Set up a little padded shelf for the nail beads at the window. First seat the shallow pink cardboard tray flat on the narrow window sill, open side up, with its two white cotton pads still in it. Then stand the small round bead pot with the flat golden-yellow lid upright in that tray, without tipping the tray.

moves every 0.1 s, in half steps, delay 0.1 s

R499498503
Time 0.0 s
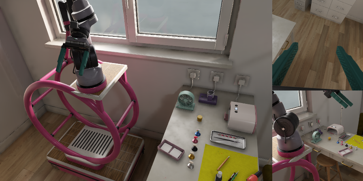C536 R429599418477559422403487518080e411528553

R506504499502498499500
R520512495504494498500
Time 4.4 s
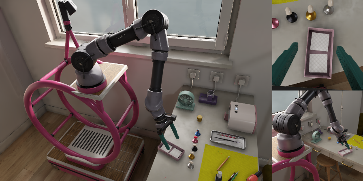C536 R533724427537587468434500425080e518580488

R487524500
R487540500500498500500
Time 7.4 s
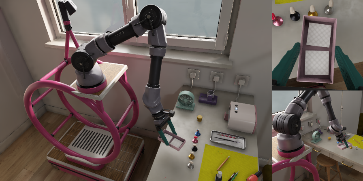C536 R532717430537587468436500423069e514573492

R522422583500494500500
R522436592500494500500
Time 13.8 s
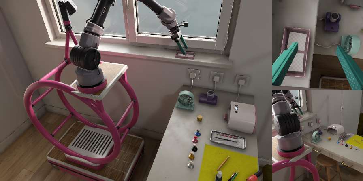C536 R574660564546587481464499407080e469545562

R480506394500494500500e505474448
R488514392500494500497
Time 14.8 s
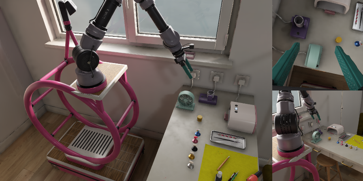C536 R574674512550586486474500403074e485542532

R525556413501494497497
R526560418499494498500
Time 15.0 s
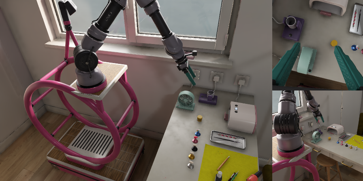C536 R577680503550586488477500403071e492546524

R523568421499494498497
R521574431499494498500
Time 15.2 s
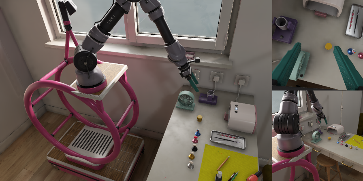C536 R580687495551585489479500402068e498550518

R515586445499494498497e559568448
R512592458e558574459
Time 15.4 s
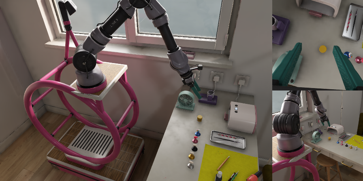C536 R582695487552585490481500402065e504556512

R507588474502498499497e553574480
R503578487502498499500e544568498
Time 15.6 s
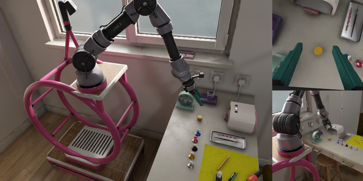C536 R584704483552585490482499402062e510564507

R500558496499498498497e531552504
R500538500e521536505
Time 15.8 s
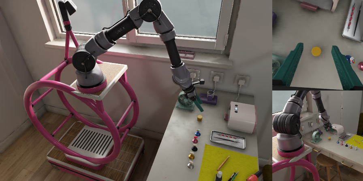C536 R584713481552585491483500401059e514571506

R498516501500500500497e509518504
R498504501e504506503
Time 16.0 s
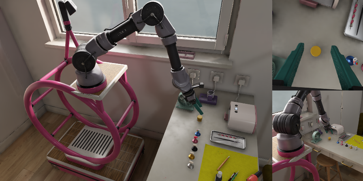C536 R584718481552585491483500401056e517575507

R498498501500500500497
hold
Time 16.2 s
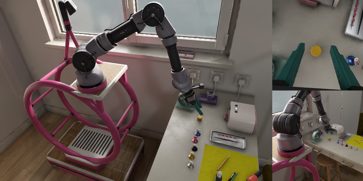C536 R584718481552585491483500401053e517575507

R498498501
R498506501
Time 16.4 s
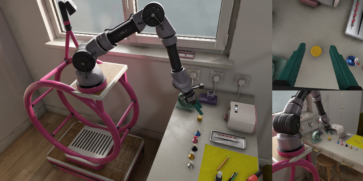C536 R584718481552585491483500401050e517576507

R498518501500500500495
R499534503
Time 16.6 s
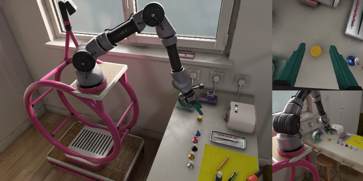C536 R584719481552585491483500401050e517576507

R499542503500500500495
R497546504
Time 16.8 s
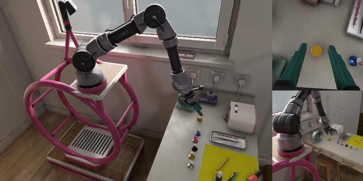C536 R584722481552585491484500401045e519579508

R498542501
R498536501
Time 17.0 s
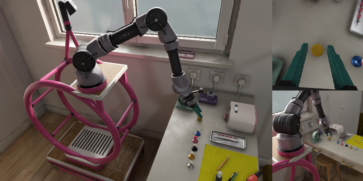C536 R584727481552585491484500401040e521583509

R498526501e510526497
R499512503
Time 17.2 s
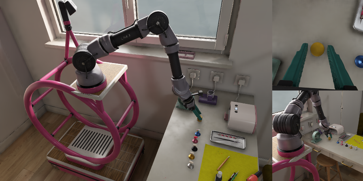C536 R584732481552585491483500401040e523587509

hold
hold
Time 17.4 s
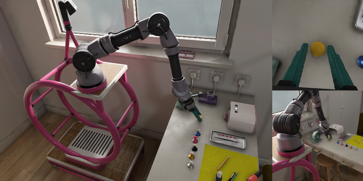C536 R584734481552585491483500401040e523589509

R497498499499500498495
hold
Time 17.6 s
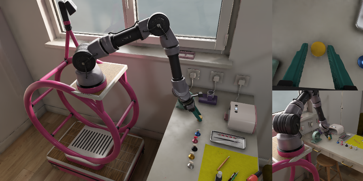C536 R584734481552585491484500401040e523589509

R498498501
hold
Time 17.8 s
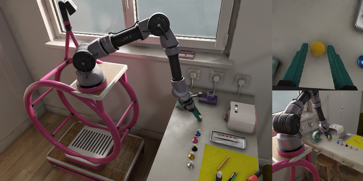C536 R584734481553585491483500401040e523589509

R499496503500500500495
hold
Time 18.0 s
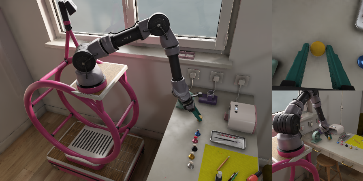C536 R584734481553585491483500401035e523589509

R498496501500500500495
hold
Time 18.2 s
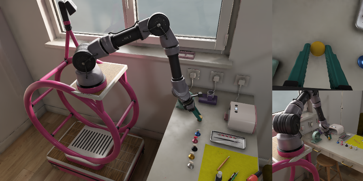C536 R584734481553585491483500401030e523589509

hold
hold
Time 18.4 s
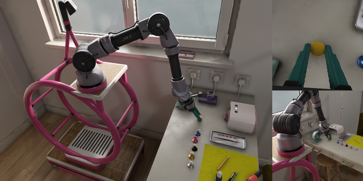C536 R584734481553585491483500401029e523589509

hold
hold
R499498503
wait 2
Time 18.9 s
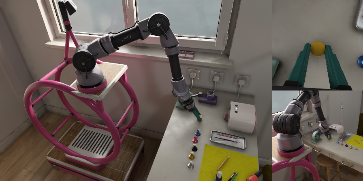C536 R584734481553585491483500401029e523589509

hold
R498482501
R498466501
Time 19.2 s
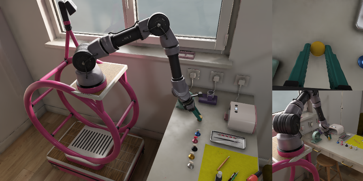C536 R584734481553585491483500401029e523589509

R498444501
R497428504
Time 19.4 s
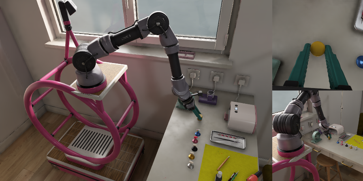C536 R584731481553585491484500401029e522586509

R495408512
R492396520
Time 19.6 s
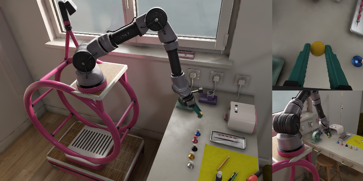C536 R584724482553584491484500401030e520581509

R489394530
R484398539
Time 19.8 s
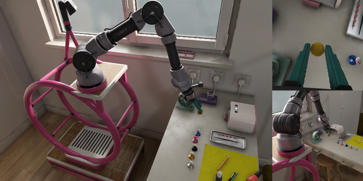C536 R584714483553584491483500401030e515572510

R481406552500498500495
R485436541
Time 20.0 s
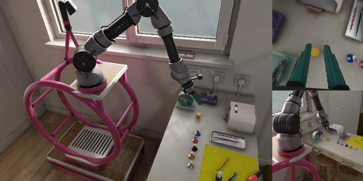C536 R582704487553584491483500401025e509563512

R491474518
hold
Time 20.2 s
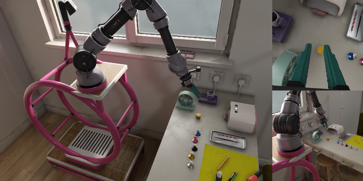C536 R581696492553584492484500401025e504557515

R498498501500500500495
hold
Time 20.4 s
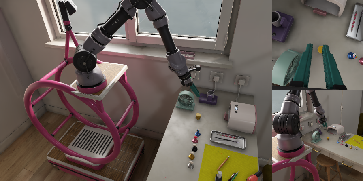C536 R580696492553584491484500401020e504556515

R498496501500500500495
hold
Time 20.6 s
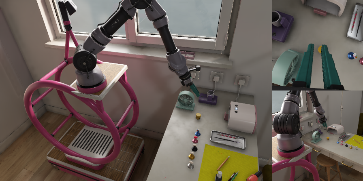C536 R581696492553584491484500401015e504556515

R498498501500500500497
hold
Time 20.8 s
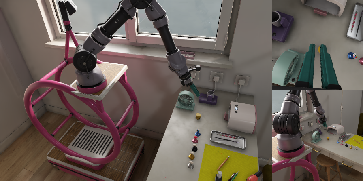C536 R580695492553585491484500401010e504556515

R500502500500498500540
R501512497500496500540
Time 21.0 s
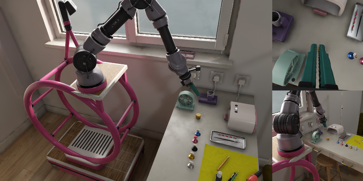C536 R580696492553585492484500401004e504556515

R503530492500490500540
R504552487500484500540
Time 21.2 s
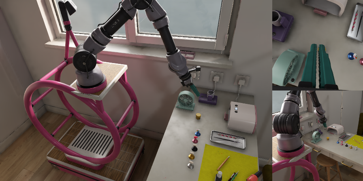C536 R581697492553585492486500401004e504557514

R508570480500478500540
R508576480500476500519
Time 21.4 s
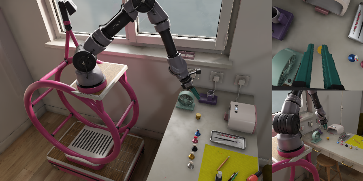C536 R581702491553585495491500400031e508561511

R509572482502476499500
R506554486502482499500
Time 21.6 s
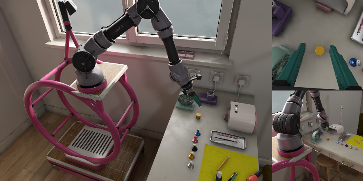C536 R582710489553585499499499400050e512567506

R502534490500488500500
R499514498
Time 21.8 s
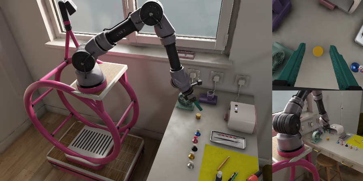C536 R583717487553585503506500400050e515573501

hold
hold
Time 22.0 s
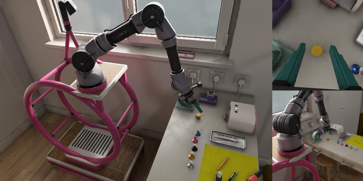C536 R583719486552585504509500400050e516575500

R498506501
R497518499500500500494e508518494
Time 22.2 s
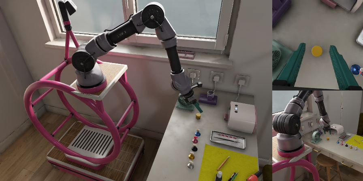C536 R583719486553585504509500400050e516575500

R497532499
R499542498
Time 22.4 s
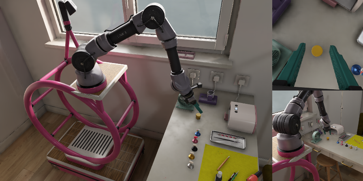C536 R583721486553585505509500400050e517576500

R498546501
R498544501501500497496
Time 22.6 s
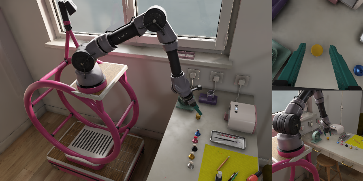C536 R583725486552585505509500400044e519580500

R498534501
R498524501500500500500
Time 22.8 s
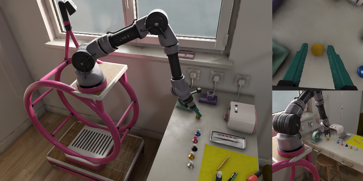C536 R583730486553585505509500400040e521584501

R498512501
hold
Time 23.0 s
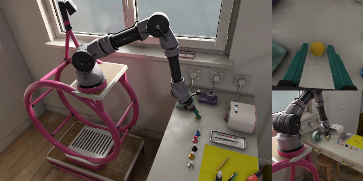C536 R583733486553585505509500400040e522587501

hold
R498498501500500500494
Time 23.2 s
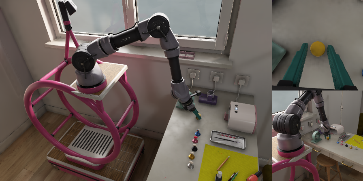C536 R583734486553585505509500400040e523588501

hold
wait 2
R498496501499500498494
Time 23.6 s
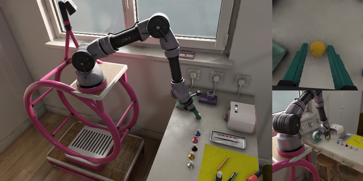C536 R583734486553585505509500400035e523588501

hold
R498498501500500500494
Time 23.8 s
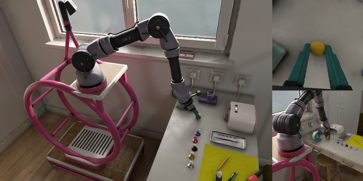C536 R583734486553585505509500400030e523588501

R500498500
hold
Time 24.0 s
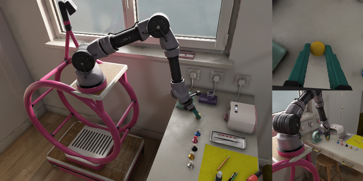C536 R583734486553585505509500400030e523588501

hold
hold
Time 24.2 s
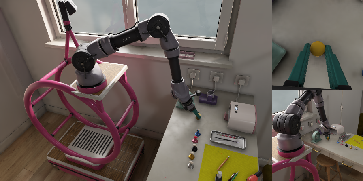C536 R583734486553585505509500400029e523588501

R498482501
R498464501
R499440503
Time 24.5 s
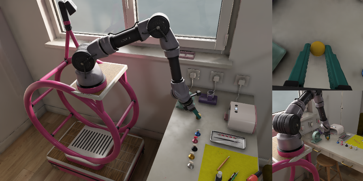C536 R583733486553585505509500400029e522587501

R496420506
R493400513e456414493
